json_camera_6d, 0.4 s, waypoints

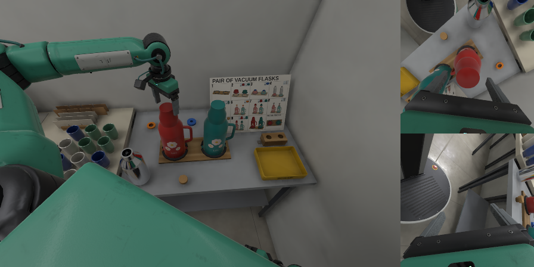R 129 442 596, -68 21 71, -44 -89 -15, 110. L -128 -106 645, -1 65 76, -75 -51 42, 94. Base. Head 27 50. Camera 735, 0 -64 -77
{"right": {"position": [0.129, 0.442, 0.596], "rotation": [-0.595, 0.410, -0.692, -0.436, -0.887, -0.152], "gripper": 0.110}, "left": {"position": [-0.128, -0.106, 0.645], "rotation": [-0.660, 0.569, -0.490, -0.751, -0.509, 0.421], "gripper": 0.094}, "base": [0.000, 0.000, 0.000], "head": [0.470, 0.872]}

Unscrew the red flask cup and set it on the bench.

{"right": {"position": [0.129, 0.442, 0.596], "rotation": [-0.594, 0.411, -0.692, -0.435, -0.887, -0.153], "gripper": 0.110}, "left": {"position": [-0.129, -0.073, 0.684], "rotation": [-0.660, 0.569, -0.490, -0.751, -0.509, 0.420], "gripper": 0.094}, "base": [0.000, 0.000, 0.000], "head": [0.469, 0.872]}
